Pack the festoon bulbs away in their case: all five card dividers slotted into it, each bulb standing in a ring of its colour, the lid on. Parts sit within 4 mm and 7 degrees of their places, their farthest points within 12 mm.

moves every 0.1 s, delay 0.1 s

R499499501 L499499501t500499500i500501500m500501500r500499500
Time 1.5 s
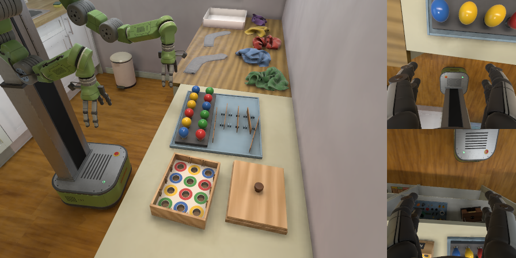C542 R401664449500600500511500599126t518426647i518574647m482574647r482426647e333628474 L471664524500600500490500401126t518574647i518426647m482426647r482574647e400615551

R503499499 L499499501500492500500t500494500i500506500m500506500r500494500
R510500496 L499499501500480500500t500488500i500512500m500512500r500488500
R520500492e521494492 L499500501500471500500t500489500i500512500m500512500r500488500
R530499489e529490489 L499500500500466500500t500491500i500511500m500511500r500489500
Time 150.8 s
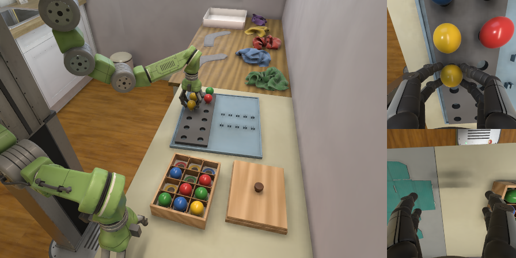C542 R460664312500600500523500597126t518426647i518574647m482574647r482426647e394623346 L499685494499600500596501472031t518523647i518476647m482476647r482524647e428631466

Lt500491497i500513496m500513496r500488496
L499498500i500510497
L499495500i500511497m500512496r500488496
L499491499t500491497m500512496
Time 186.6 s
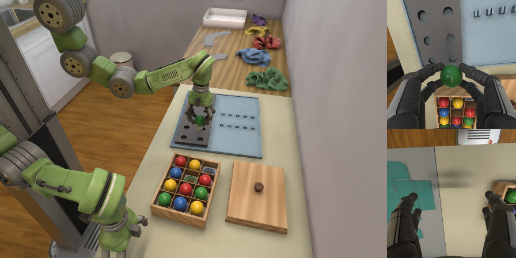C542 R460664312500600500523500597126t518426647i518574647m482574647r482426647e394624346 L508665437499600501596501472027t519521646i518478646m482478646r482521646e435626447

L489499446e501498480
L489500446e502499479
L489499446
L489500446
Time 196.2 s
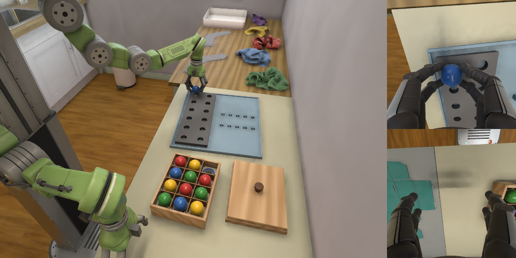C542 R460664312500600500523500597126t518426647i518574647m482574647r482426647e394624346 L504685528499600500596501472029t519523646i518478646m482479646r482522646e441621484

L499485500t500495499i500507498m500509498r500490497
L499479499i500508498
L499471497m500509497
L500466491t499495498i500509497m500510497r500490497
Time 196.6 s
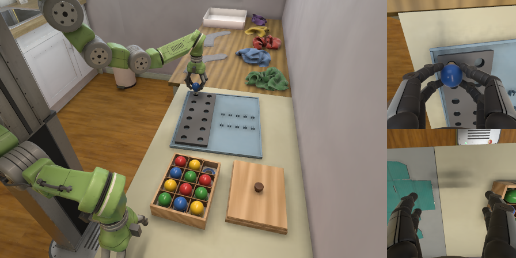C542 R460664312500600500523500597126t518426647i518574647m482574647r482426647e394624346 L504680528499600500596501472029t519522646i518478646m482479646r482521646e441620484

L501468477t499494498r500489497
L502474462t500493498i500511497m500511496r500487496
L503485452t500493498m500512496
L503494447
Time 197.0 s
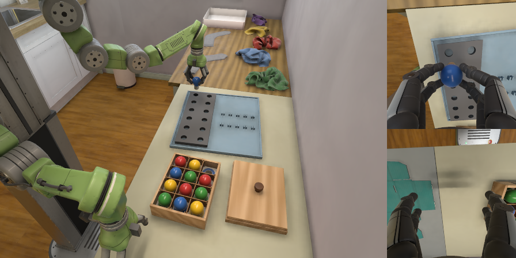C542 R460664312500600500523500597126t518426647i518574647m482574647r482426647e394624346 L505667519500600500596500472028t519522646i518478646m482479646r482521646e440618479

L503499446
L503500446
L503500447
L503500447
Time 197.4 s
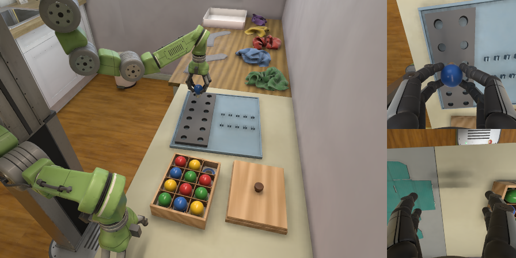C542 R460664312500600500523500597126t518426647i518574647m482574647r482426647e394624346 L507665496500600501596501472028t519522646i518478646m482479646r482521646e437621469

L503499447
L503499446
L503500447
L503500447
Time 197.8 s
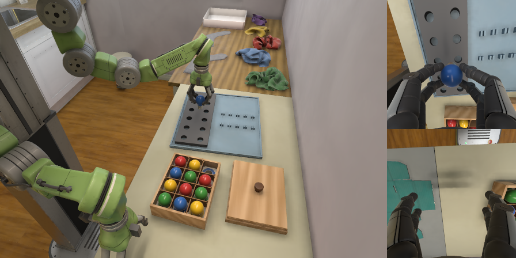C542 R460664312500600500523500597126t518426647i518574647m482574647r482426647e394624346 L509666473499600501596501472028t519522646i518478646m482479646r482521646e436623460

L503499448
L503499448
L503499448
L503499448
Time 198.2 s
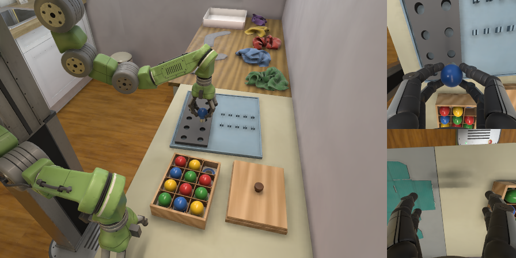C542 R460664312500600500523500597126t518426647i518574647m482574647r482426647e394624346 L511666449499600501596501472028t519522646i518478646m482479646r482521646e437624451

L503499448
L503499448
L503499448
L503499448
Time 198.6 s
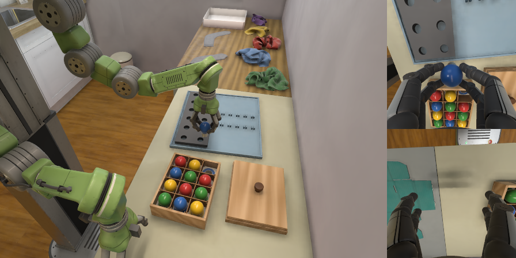C542 R460664312500600500523500597126t518426647i518574647m482574647r482426647e394624346 L513666426499600501596501472028t519522646i518478646m482479646r482521646e441623442

L503500448
L503501450
L502504456
L502508464
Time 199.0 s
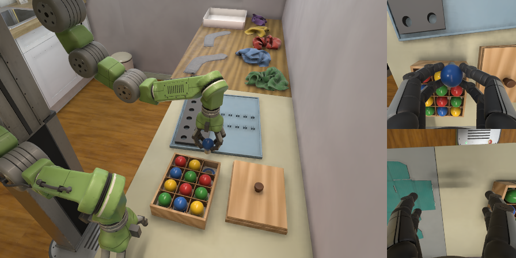C542 R460664311500600500523500597126t518426647i518574647m482574647r482426647e394624346 L515666404499600501596502472028t519522646i518478646m482479646r482521646e446620432

L501512478
L500512490
L499508499
hold
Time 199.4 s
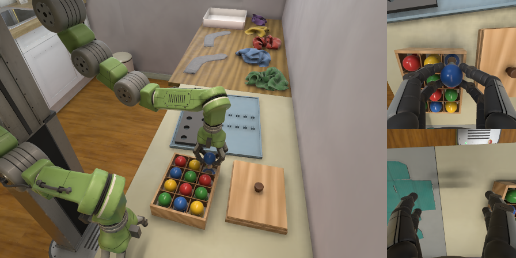C542 R460664311500600501523500597126t518426647i518574647m482574647r482426647e394624346 L516671392499600501596501472028t519522646i518478646m482479646r482521646e448619426

hold
hold
hold
hold
hold
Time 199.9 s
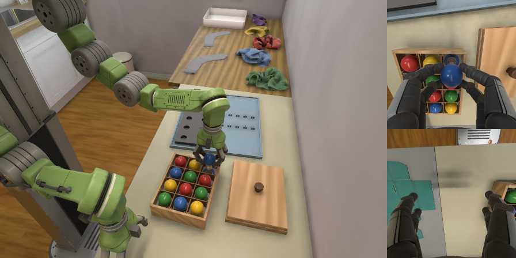C542 R460664311500600501523500597126t518426647i518574647m482574647r482426647e394624346 L516672392499600500596501472028t519522646i518478646m482479646r482521646e448619427

L500499503
hold
hold
hold
L498507501
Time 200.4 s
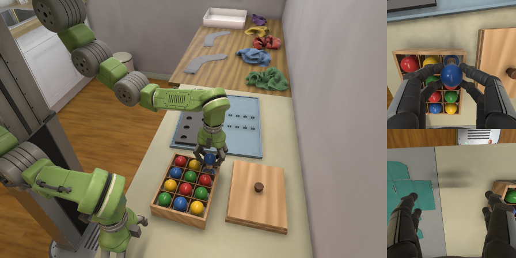C542 R460664311500600500523500597126t518426647i518574647m482574647r482426647e394624346 L516672393499600500596501472028t519522646i518478646m482479646r482521646e448619427

L498514501
L498517501
L499516501
L499515501
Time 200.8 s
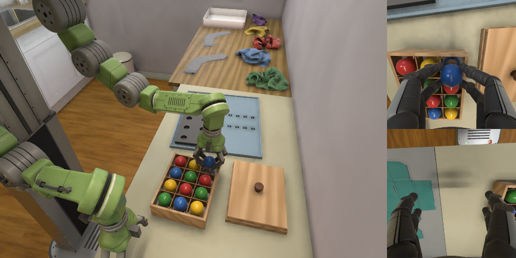C542 R460664311500600501523500597126t518426647i518574647m482574647r482426647e394624346 L516677393499600500596501472028t519522646i518478646m482479646r482521646e447621427

L499512501t500495499i500507498m500509498r500490497
L499506501t500498499i500503499m500503499r500497499
Lt500501500i500499500m500499500r500501500
Lt500501500i500499500m500499500
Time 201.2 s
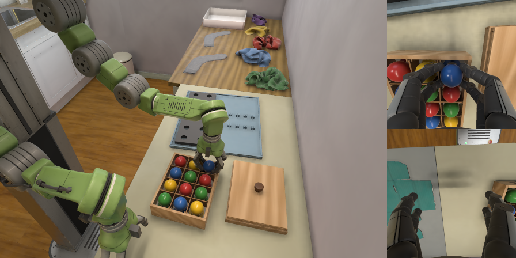C542 R460664311500600500523500597126t518426647i518574647m482574647r482426647e394624346 L516682393499600500596501472028t519522646i518478646m482479646r482521646e447622427

Lt500502500i500498500m500498500r500502500
Lt500502500i500497500m500497500r500503500
Lt500505500i500494500m500494500r500506500
Li500493501m500492501r500508501
Li500492501m500491501r500509501
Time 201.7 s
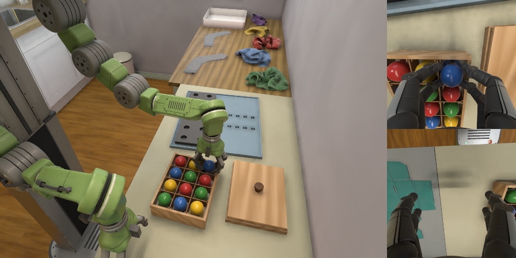C542 R460664311500600501523500597126t518426647i518574647m482574647r482426647e394624346 L516682393499600500596501471033t519526646i518476646m482477646r482523646e447622427

Lt499503501i500492501m500491501r500509501
Lt499503501m500491501r500509501
L498499501i500492502r500509502
L498497501t500504501m500491502r500509502
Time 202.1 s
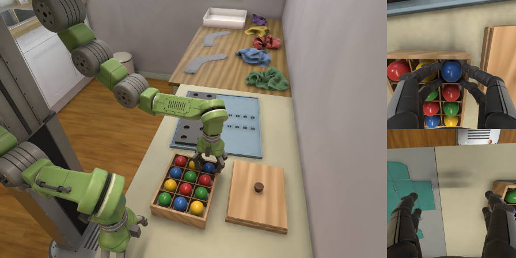C542 R460664311500600500523500597126t518426647i518574647m482574647r482426647e394624346 L516682393499600500596501472038t518527646i518473646m482473646r482526645e447622427

L499497501m500495501r500508501
Lt500501500i500502500m500502500r500505501
Lt500499500i500504500m500505500r500497500
Li500504499r500495499
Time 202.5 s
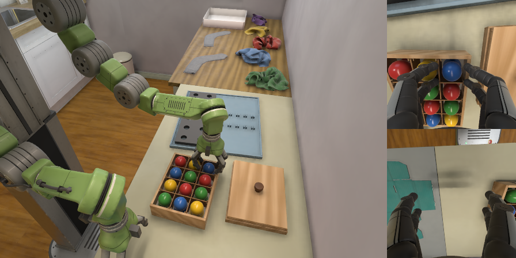C542 R460664311500600501523500597126t518426647i518574647m482574647r482426647e394624346 L516681393499600500596501472048t518531647i518466647m482466647r482535647e447622427

Rt500503500i500498500m500498500r500502500 L499498501i500503499r500494499
Rt500508500i500492500m500492500r500508500 L499493501
Rt500512500i500488500m500488500r500512500 L499488501
Rt500510500i500489500m500489500r500511500 L499482501
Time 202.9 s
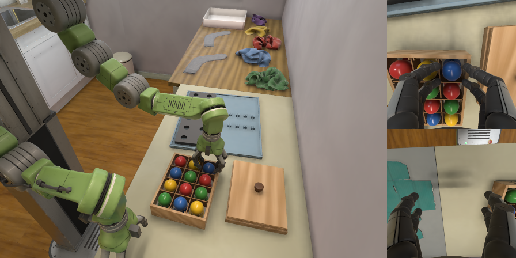C542 R460664311500600501523500597125t518430647i518571647m482571647r482429647e394624346 L516680393499600500596501472043t518530647i518471647m482471647r482530646e447622427

Rt500508500i500489500m500489500r500511500 L499478501
Rt500506500i500489500m500489500r500511500 L499481501
Rt500505500i500489500m500489500r500511500 L499487501
Rt500505500i500489500m500489500r500511500 L499493501
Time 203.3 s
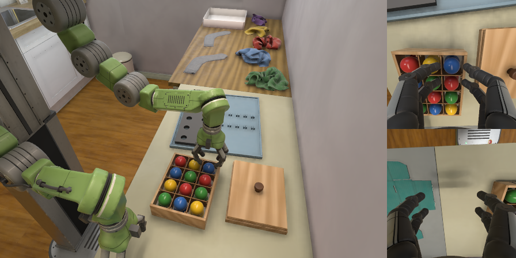C542 R460664311500600501523500597098t518442647i518556647m482556647r482444647e394624346 L516672393499600500596501472043t518529647i518471646m482471647r482529646e447620427

Rt500507500i500489500m500489500r500511500
Rt500508500i500489500m500489500r500511500
Rt500509500i500489500m500489500r500511500
Rt500509500i500488500m500488500r500512500
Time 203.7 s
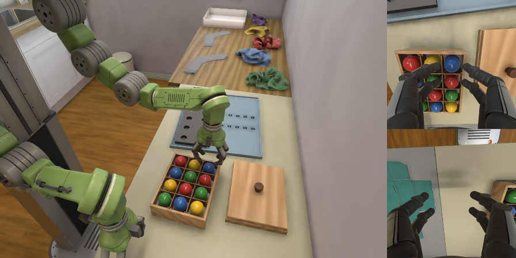C542 R460664311500600501523500597077t518450647i518543647m482543647r482457647e394624346 L516670393499600500596501472043t518529647i518471646m482471647r482529646e448619427

Rt500509500i500488500m500488500r500512500
Rt500508500i500488500m500488500r500512500 B501501503
Rt500511500i500488500m500488500r500512500 B502503511
Rt500512499i500494499m500494499r500506499 B503506522
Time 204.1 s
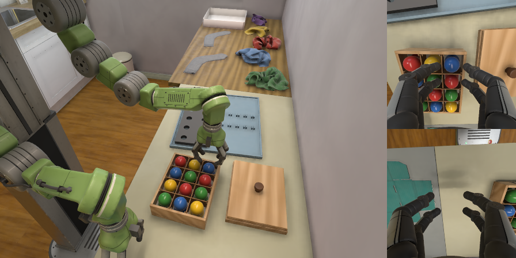C542 R460664312500600501523499597052t518461647i518529647m482529647r482471647e394624346 L516670393499600500596501472043t518529647i518471646m482471647r482529646e448619427

Rt500513499i500495499m500495499r500505499 B505509533
Rt500503499i500496499m500496499r500504499 B507511542
Rt500509497i500482494m500482494r500518494 B509513551
Rt500502500i500499500m500499500r500501500 B509515559
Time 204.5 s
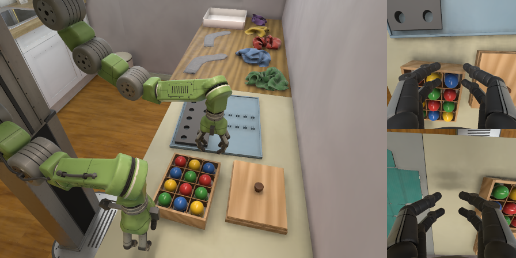C542 R471664324500600501514499599031t518474646i518522646m482522646r482478646e403624352 L520670410499600500598501481043t518529647i518471646m482471647r482529646e449619438

Rt500503501i500503501m500503501 B510517566
Rt500501502 B511519570
Rt500505499i500493498m500493498r500507498 B512520575
Rt500500501i500502501m500502501r500498501 B512520577
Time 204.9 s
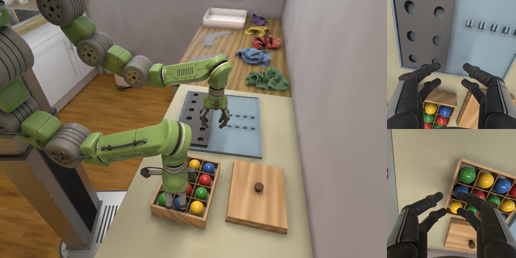C542 R492664352500600501494499600026t518477646i518519646m482519646r482481646e419624367 L523670446499600500600501500043t518529647i518471646m482471647r482529646e447619460

Rt500501500 B512520579
Rt500499501 B512521579
B512521578
Ri500501500m500501500r500499500 B512520575
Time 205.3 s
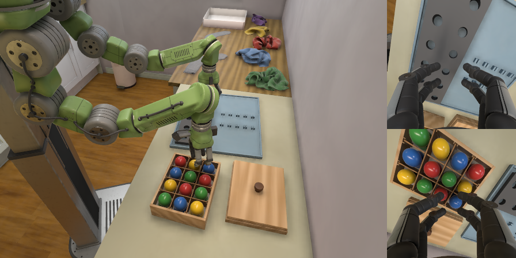C542 R509664392499600500471500596025t518479647i518520647m482520647r482480647e435624388 L516670491499600500597501524043t518529647i518471646m482471647r482529646e440619486

B511518571
B510517566
B509515558
B508513550
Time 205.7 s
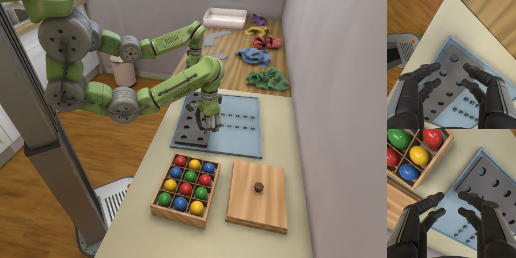C542 R515664431499600500451500587026t518479647i518521647m482521647r482479647e444624411 L501670529499600499590501544043t518529647i518471646m482471647r482529646e428619507

B507511542
B505509533
B504506522
B502503511
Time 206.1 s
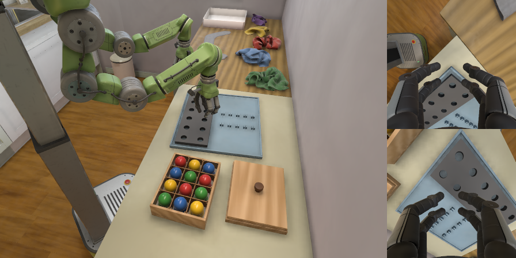C542 R515664455500600500440500580026t518479647i518521647m482521647r482479647e447624426 L488670550500600499583501556043t518529647i518471646m482471647r482529646e418619519

hold
hold
hold
hold
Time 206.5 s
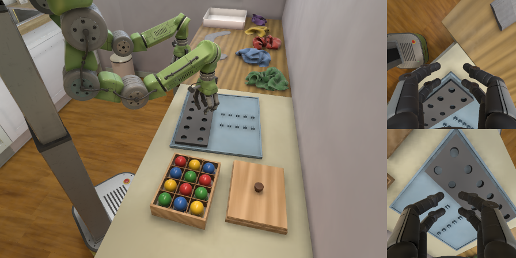C542 R514664458500600500438500579026t518479647i518521647m482521647r482479647e447624428 L486670553500600499582501557043t518529647i518471646m482471647r482529646e417619521

hold
hold
R502500494500498500500
R506501485500497500500
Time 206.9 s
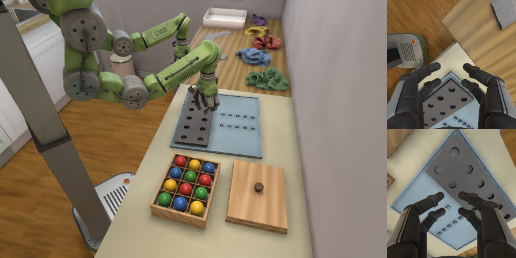C542 R515664458500600500438500579026t518479647i518521647m482521647r482479647e447624428 L486670553499600499582501557043t518529647i518471646m482471647r482529646e417619521

R512502474500494500500
R518503464500492500500
R522504457500490500500
R524504454500489499500
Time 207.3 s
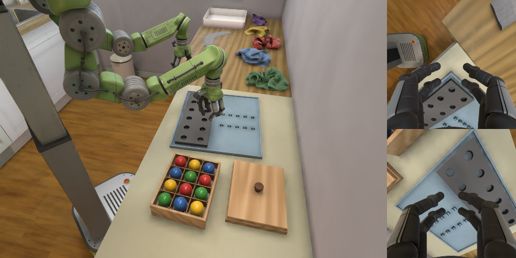C542 R520665448499600500432499573026t518479647i518521647m482521647r482479647e449624426 L486670553499600499582501557043t518529647i518471646m482471647r482529646e417619521

R524504453500489499500
R524504453499489499500
R524504453499489499500
R523504453499489499500
